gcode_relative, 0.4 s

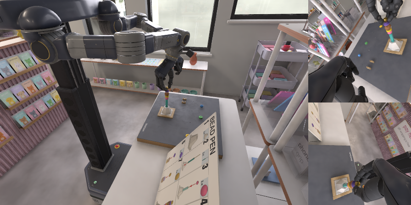R 453 21 191, 12 13 -98, -68 -71 -18, 10, tips 15 35 124, 23 60 126, 6 59 125, -10 40 64, -21 39 58. L 447 234 166, 0 0 -100, -82 57 0, 18, tips 17 -24 106, 17 -70 108, 6 -43 74, -10 -40 66, -22 -39 60. Base. Camera 602 -642 577, -26 78 -58, 96 29 -4

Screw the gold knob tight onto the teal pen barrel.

T1 G91 G1 X-0.6 Y0.4 Z-0.3 A-0.1 B0.1 C-8.8 S0.0
T1 M100 (thumb) 0.0 1.1 -0.1
T1 M100 (index) 0.6 -1.6 -0.3
T1 M100 (middle) 0.4 -1.0 -0.1
T1 M100 (ring) 0.1 0.8 -2.4
T1 M100 (little) -0.3 0.8 -2.1
T2 G91 G1 X0.0 Y0.0 Z0.0 A0.0 B0.0 C0.0 S17.9
